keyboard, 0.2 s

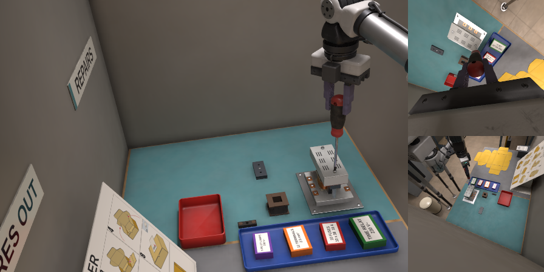R 233 501 861, 0 100 0, 72 0 -69, 31. Base. Camera 785, -7 53 84, 99 13 0

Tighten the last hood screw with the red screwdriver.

> a1 s1 e26 x9
